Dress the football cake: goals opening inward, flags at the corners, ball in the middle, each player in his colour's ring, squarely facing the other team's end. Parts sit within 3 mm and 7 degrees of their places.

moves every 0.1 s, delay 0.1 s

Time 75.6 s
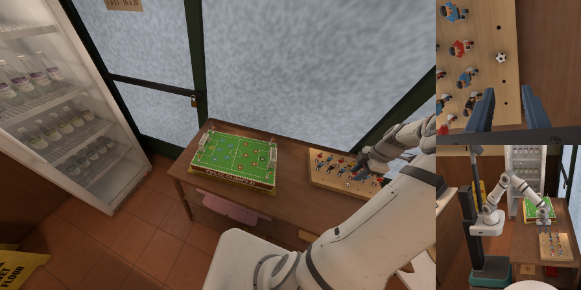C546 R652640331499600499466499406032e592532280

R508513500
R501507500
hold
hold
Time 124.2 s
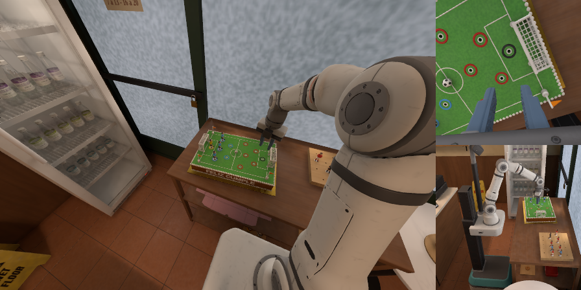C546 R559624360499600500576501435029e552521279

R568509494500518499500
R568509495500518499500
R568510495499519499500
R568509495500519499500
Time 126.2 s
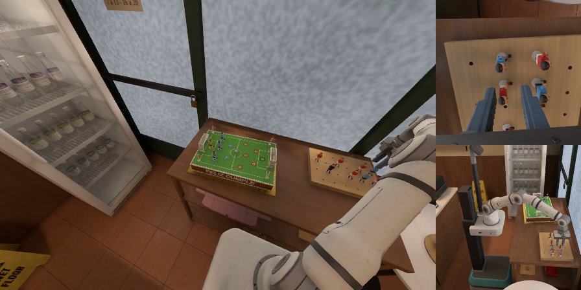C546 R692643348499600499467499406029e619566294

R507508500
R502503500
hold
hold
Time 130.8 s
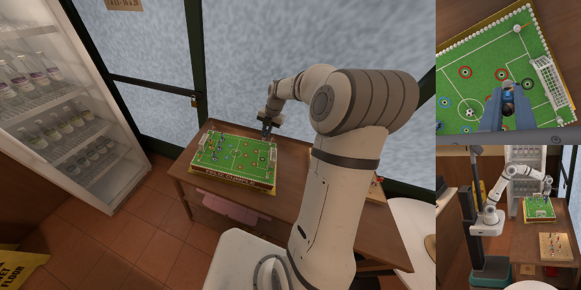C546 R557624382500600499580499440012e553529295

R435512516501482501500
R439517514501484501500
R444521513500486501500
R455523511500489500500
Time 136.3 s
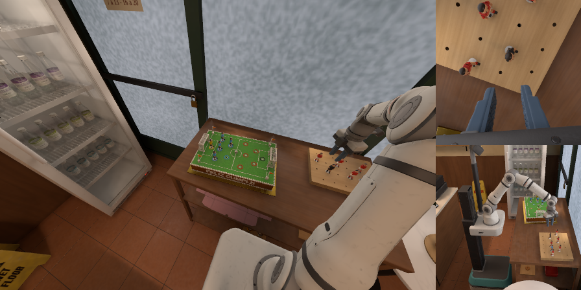C546 R640634351500600500507500400029e585533288

R564509480500520500500
R562509480500519499500
R559510481500517499500
R550512484500514499500
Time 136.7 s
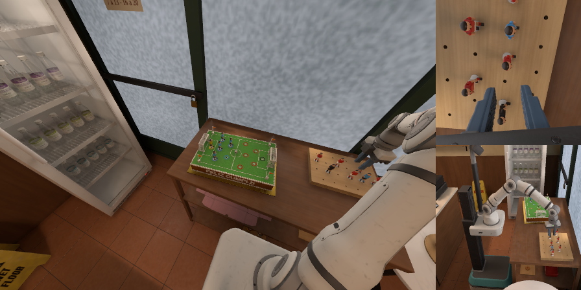C546 R666638343499600500480500402029e599541287

R539515488500511500500
R524516492500507500500
R511514496500504499500
R503510499500502499500
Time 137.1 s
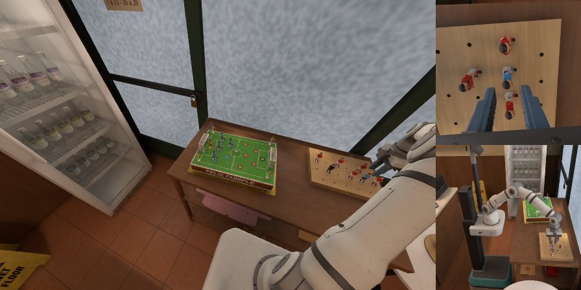C546 R680644338499600500466499406029e610549287

hold
hold
hold
hold
hold
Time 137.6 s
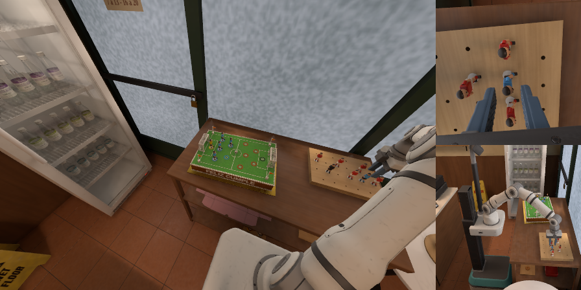C546 R680646338500600500465500406029e611551288

R500506500
R500514501
R499521500
R499523500
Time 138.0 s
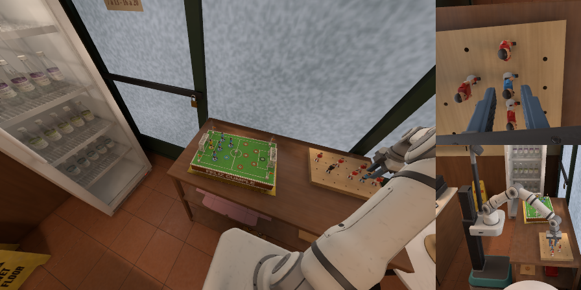C546 R680649338500600500465500406029e611551288

R500518500
R500511500500500500480
R500505500
hold
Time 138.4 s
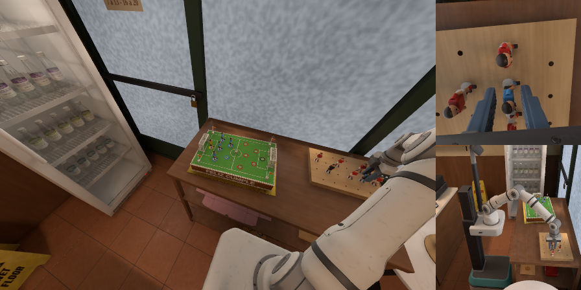C546 R680656338500600500465500406028e613554290

hold
hold
hold
R500499500
R500492500
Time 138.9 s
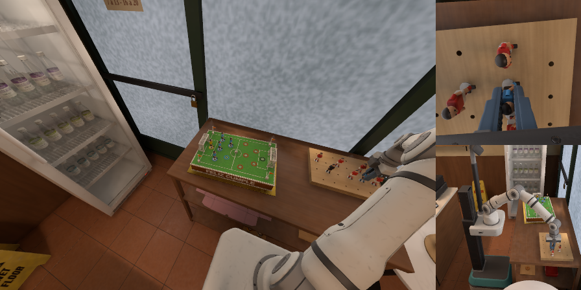C546 R680656338500600500465500406012e613554290

R500483500
R500466500
R498452500
R494441500
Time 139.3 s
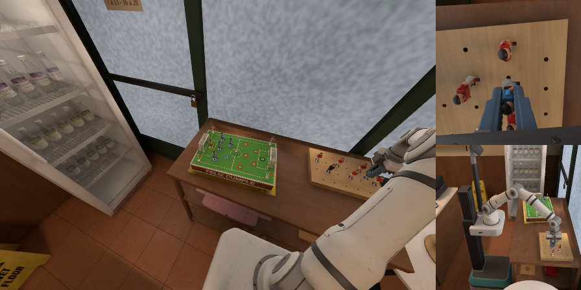C546 R680647338500600500465500406012e611552289

R487440501500499500500
R473451504500497500500
R458467508500494500500
R444482511499491500500
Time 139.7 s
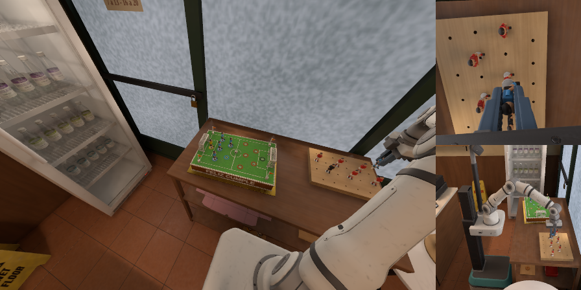C546 R672626340500600500467500405012e603542285

R436491512499488501500
R432496512500484501500
R431497512500482501500
R431498512500480500500
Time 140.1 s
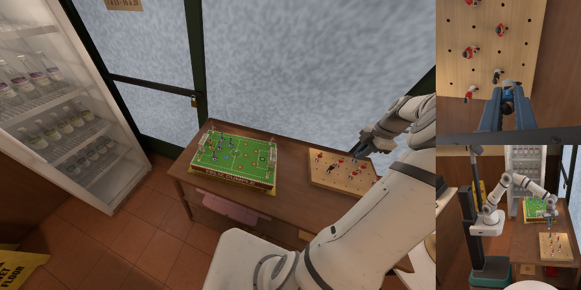C546 R647622344500600499486500401012e588531282

R431498513500479500500
R431498513500479501500
R432498512500479501500
R432498512500479501500
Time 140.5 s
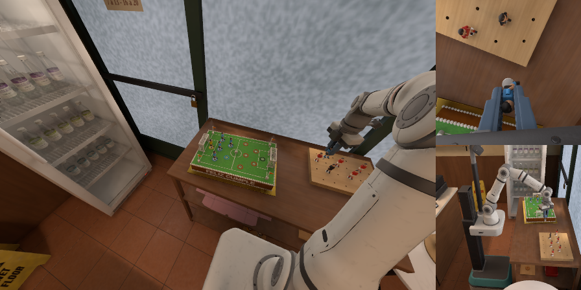C546 R619621350500600499515499401012e573524279

R432498513500479501500
R431498513500480501500
R431499513500480501500
R431500513500479501500
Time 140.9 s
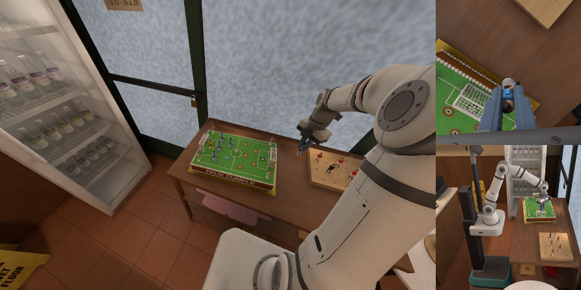C546 R591620355500600499543499410012e562521277

R432500513500479501500
R432501513500479501500
R432502513501479501500
R431504513501479501500
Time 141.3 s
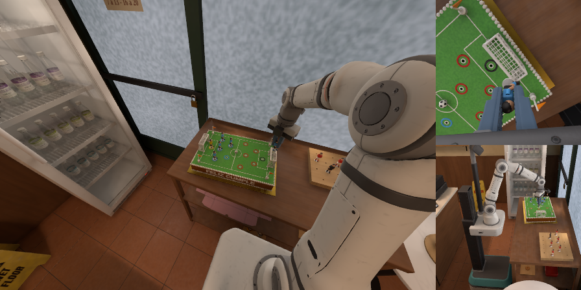C546 R563621360500600499567499426012e553520277

R431506514500479501500
R432510514500480500500
R433514514500480500500
R437520512500482501500
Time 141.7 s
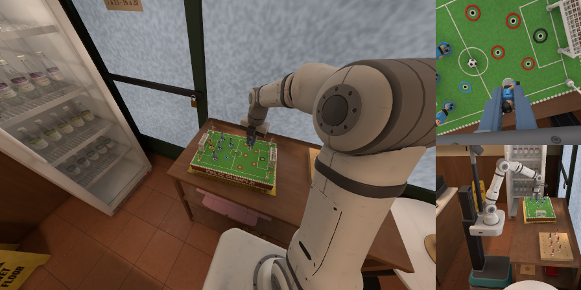C546 R535624365501600500586499448012e545522281

R444525511500484501500
R458529509500488501500
R471529507500491501500
R486524504501495501500
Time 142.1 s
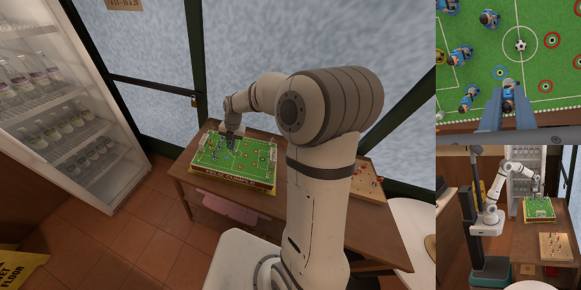C546 R515634368501600499594499467012e536527290

R495517502501497500500
R500508500
hold
hold
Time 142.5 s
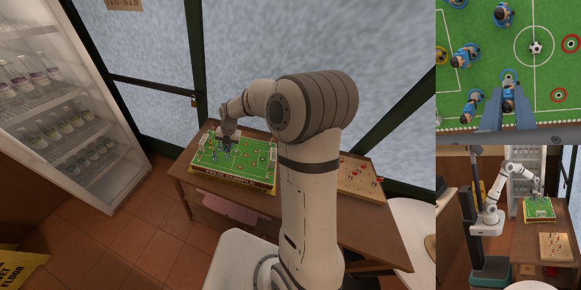C546 R512640369500600500596500471012e534530294

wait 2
R500503501
R500506501
R501509500
R501510500
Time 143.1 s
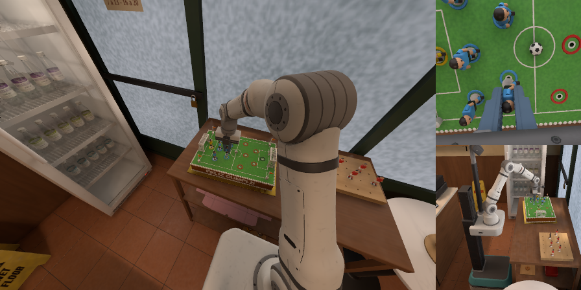C546 R512641369500600500596500471012e533530295

R500511499
R500511500
R500508500
R500505500
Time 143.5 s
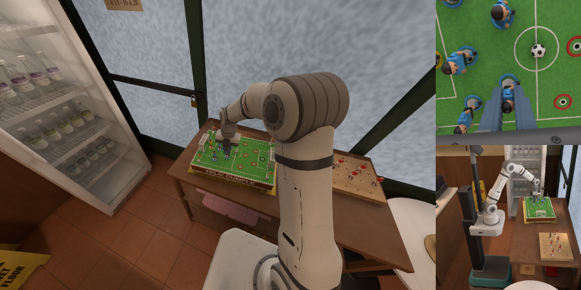C546 R513645369500600500596500471012e533531297

hold
hold
R500500500
hold
hold
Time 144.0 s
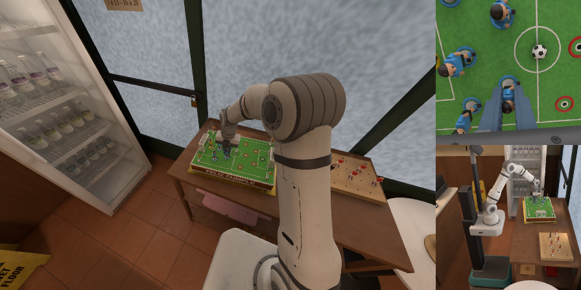C546 R513646369500600500596500471012e533532297

hold
R500500500500500500511
hold
hold
R500499500
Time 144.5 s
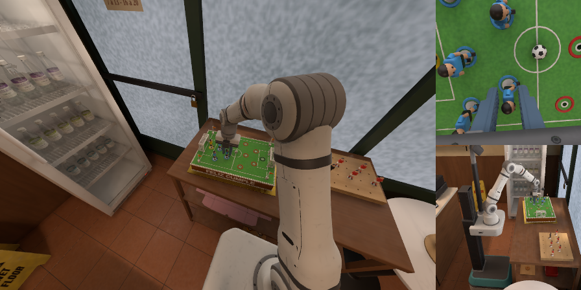C546 R513647369500600500596500471023e533532297

R500497500
R500491500
R500481500
R501465500
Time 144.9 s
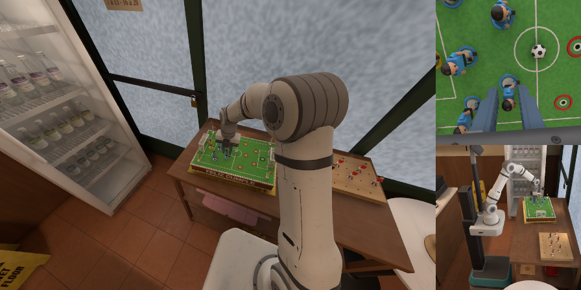C546 R513644369500600500596500471023e533531296

R503454499
R508450499500499500500
R518457499499497500506
R532473501499494500500
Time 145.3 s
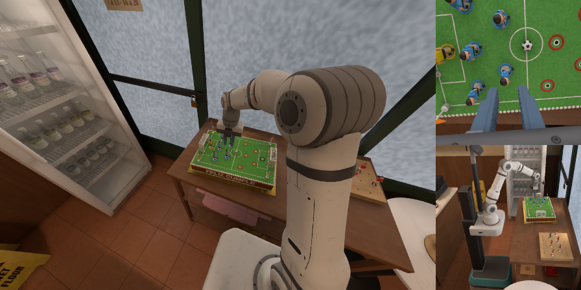C546 R515626369500600500596500472023e536526289

R547490501500490500500
R558502501500486500500
R564508500500482500500
R566511500500478500500
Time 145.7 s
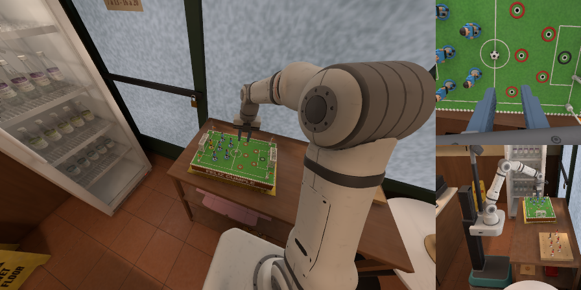C546 R534623370500600500599500487029e542524286

R567511500500476500500
R567510501500476499500
R567510501500476499500
R567510501500475499500
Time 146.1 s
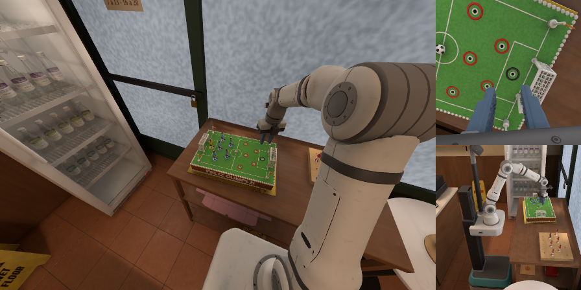C546 R562627370500600500598501520029e552525287

R567510500500475499500
R567510500500475499500
R567510501500476500500
R566510501500476500500
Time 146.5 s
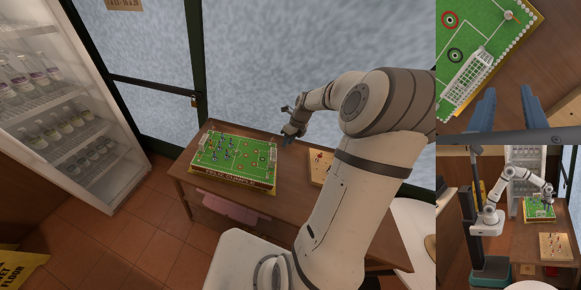C546 R589631370500600499585501552029e562528291

R566511501500475499500
R566511500500475499500
R565512500500476500500
R563513501501477500500
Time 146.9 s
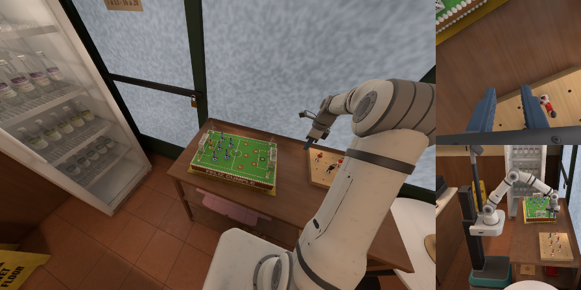C546 R616635370499600499563501578029e575534296

R555514501501479499500
R542517500500483499500
R528518500500488499500
R513516501500493500500
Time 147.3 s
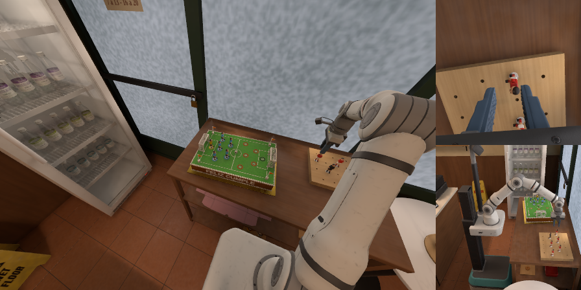C546 R636642370499600499539501592029e587543300

R504511500
R499505500500499499500
hold
hold
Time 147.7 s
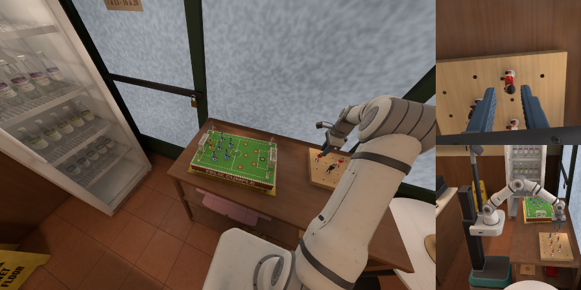C546 R638646370500600499535501594029e590546302

R500500500
R500503500501500500500
R500508501501499500500
R499515502501499500500
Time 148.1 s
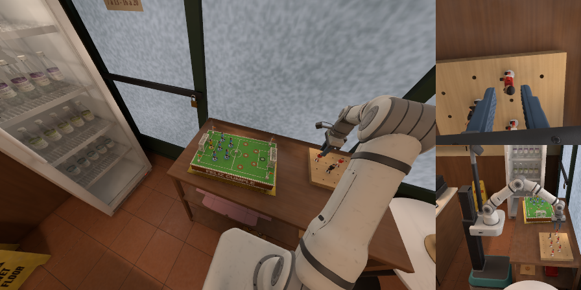C546 R638647370500600500535500594029e590546302

R499521502
R499522501
R500516499
R500509500500500500480
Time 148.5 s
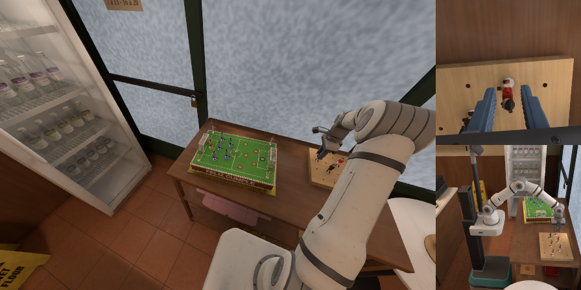C546 R638655371500600500534500594029e591548304

hold
R500501500
hold
hold
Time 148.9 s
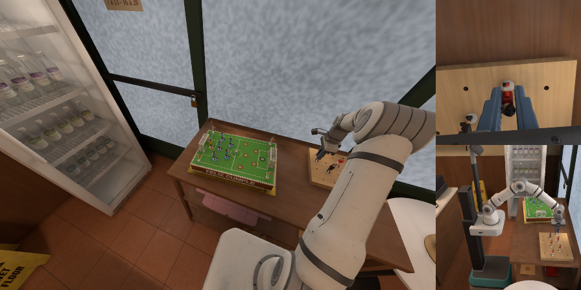C546 R638656371500600500534500594013e592549305

hold
R500497500
R500489500
R499477500
R496460500
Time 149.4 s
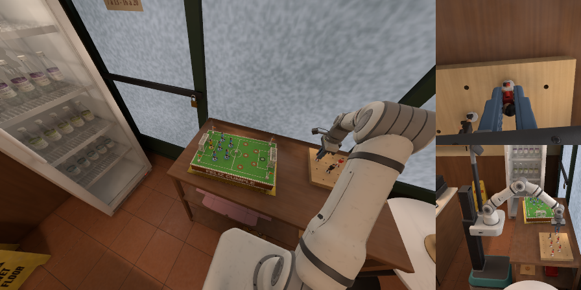C546 R638655371500600500534500594012e592549304

R487450503
R470451507500501500500
R453460511500504500500
R440471514500510500500
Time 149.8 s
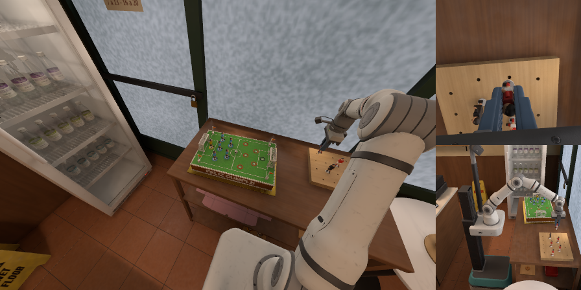C546 R633637372500600500535500594012e586541300

R434479516500518500500
R431485516500526501500
R431488517500531501500
R430490517500533501500
